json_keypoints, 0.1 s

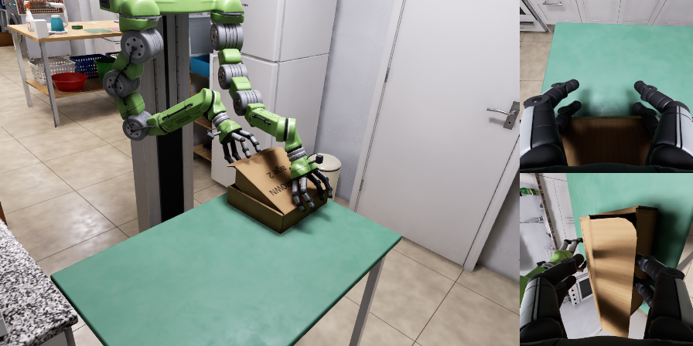R 483 -70 144, 79 0 -62, -62 1 -79, 63, tips 18 -40 147, 18 39 146, -18 40 146, -18 -57 146. L 757 -12 81, 64 -1 -77, 0 -100 1, 79, tips 19 48 147, 18 -48 147, -18 -48 147, -18 52 146. Base. Camera 1304 -947 747, -57 67 -48, 73 68 7
{"right": {"points": [388.8, -70.0, 217.4, 509.0, -70.3, 176.3, 457.9, -69.7, 110.9], "thumb": [18.3, -39.6, 146.7], "index": [18.4, 39.4, 146.4], "middle": [-18.4, 40.2, 146.5], "ring": [-18.4, -57.0, 145.7]}, "left": {"points": [681.1, -11.0, 173.6, 757.1, -61.5, 81.2, 757.6, 37.9, 80.7], "thumb": [18.6, 47.8, 146.7], "index": [18.4, -47.6, 146.6], "middle": [-18.4, -47.9, 146.5], "ring": [-18.4, 51.9, 146.1]}, "base": [0.0, 0.0, 0.000]}

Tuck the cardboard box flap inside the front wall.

{"right": {"points": [380.1, -68.7, 212.2, 502.1, -69.2, 176.4, 453.5, -68.7, 108.5], "thumb": [18.3, -39.4, 146.7], "index": [18.4, 39.0, 146.7], "middle": [-18.4, 40.5, 146.4], "ring": [-18.4, -40.6, 146.7]}, "left": {"points": [685.7, -10.9, 176.0, 760.1, -61.4, 82.1, 760.5, 38.4, 81.8], "thumb": [18.6, 47.9, 146.7], "index": [18.4, -48.0, 146.6], "middle": [-18.4, -48.0, 146.4], "ring": [-18.4, 47.9, 146.1]}}
